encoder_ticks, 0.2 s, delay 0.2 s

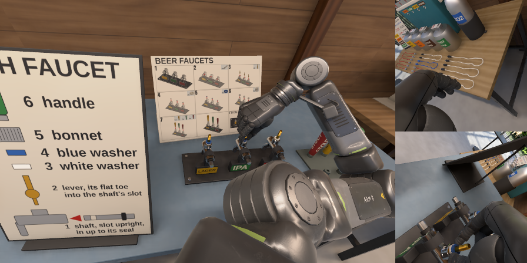R joints 122 140 -79 121 126 -103 -67, 123 -471 130, 18 -2 -98, 51 85 8, 4, tips 15 33 124, 16 59 126, 6 45 63, -10 43 56, -22 41 51. L joints 97 64 -37 131 92 -115 60, 339 269 271, 0 0 -100, -100 0 0, 96, tips 15 12 123, 21 -106 124, 4 -106 125, -13 -107 122, -28 -104 102. Torso joints 233. Base. Head -59 39. Camera 81 -74 468, 34 -67 -67, -85 -51 8
3435,3637,1150,3422,3485,877,1286,4,15,33,124,16,59,126,6,45,63,-10,43,56,-22,41,51,3153,2775,1632,3536,3094,737,2735,96,15,12,123,21,-106,124,4,-106,125,-13,-107,122,-28,-104,102,233,0,0,2048,1375,2493

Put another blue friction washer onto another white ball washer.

3435,3638,1151,3423,3486,878,1287,8,15,30,124,15,62,126,6,45,62,-10,41,56,-22,41,51,3153,2775,1632,3536,3094,737,2735,96,15,12,123,21,-106,124,4,-106,125,-13,-107,122,-28,-104,102,233,0,0,2048,1375,2493
